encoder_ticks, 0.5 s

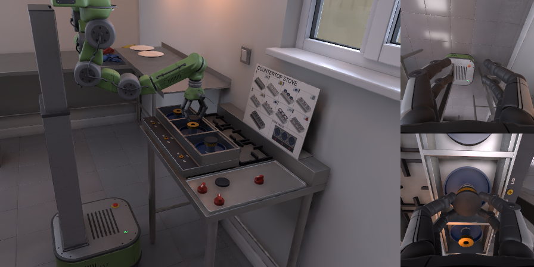R joints 10 -21 77 59 117 152 -76, 465 -263 140, 0 0 -100, -100 -5 0, 39, tips 19 -27 146, 18 28 146, -18 27 146, -18 -28 146. L joints 88 -57 81 89 120 148 -145, 90 456 120, 0 0 -100, 100 6 0, 60, tips 18 38 147, 18 -38 146, -18 -38 146, -18 38 146. Torso joints 754. Base. Camera -151 -1533 728, 41 80 -43, 90 -44 5
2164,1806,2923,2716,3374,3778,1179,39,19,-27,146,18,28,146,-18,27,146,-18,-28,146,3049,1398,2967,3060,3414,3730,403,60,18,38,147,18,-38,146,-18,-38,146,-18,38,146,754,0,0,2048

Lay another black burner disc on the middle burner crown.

2162,1811,2906,2724,3381,3767,1190,24,18,-13,141,19,6,139,-17,6,139,-17,-6,139,3049,1406,2966,3051,3414,3729,403,60,18,38,147,18,-39,147,-18,-39,147,-18,39,147,754,-1,5,2048
